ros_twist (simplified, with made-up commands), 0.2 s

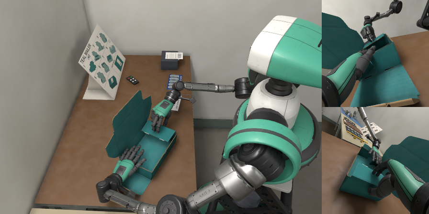R 439 -51 83, 9 37 -92, 23 89 38, 44, tips 15 12 124, 24 71 125, 6 72 125, -10 40 66, -22 39 59. L 469 162 7, -10 -49 -87, -4 87 -48, 28, tips 56 -103 75, 26 -139 103, 4 -153 102, -18 -145 98, -41 -125 83. Base. Camera 107 677 1028, 29 -65 -71, -92 -39 -2

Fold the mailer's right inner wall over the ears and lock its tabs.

right_twist: {linear: {x: -0.005, y: 0.007, z: -0.031}, angular: {x: -0.63, y: 0.18, z: 0.18}}
right_gripper: {position: 0.035}
right_thumb: {thumb_x: 0.000, thumb_y: 0.000, thumb_z: 0.000}
right_index: {index_x: 0.000, index_y: -0.039, index_z: 0.000}
right_middle: {middle_x: 0.000, middle_y: -0.032, middle_z: 0.001}
right_ring: {ring_x: 0.000, ring_y: 0.000, ring_z: 0.000}
right_little: {little_x: 0.000, little_y: 0.000, little_z: 0.000}
left_twist: {linear: {x: 0.000, y: 0.000, z: 0.000}, angular: {x: 0.00, y: 0.00, z: 0.00}}
left_gripper: {position: 0.029}
left_thumb: {thumb_x: -0.009, thumb_y: -0.006, thumb_z: 0.001}
left_index: {index_x: 0.000, index_y: 0.000, index_z: 0.000}
left_middle: {middle_x: 0.000, middle_y: 0.000, middle_z: 0.000}
left_ring: {ring_x: 0.000, ring_y: 0.000, ring_z: 0.000}
left_little: {little_x: 0.000, little_y: -0.004, little_z: -0.009}
cmd_vel: {linear: {x: 0.000, y: 0.000}, angular: {z: 0.00}}
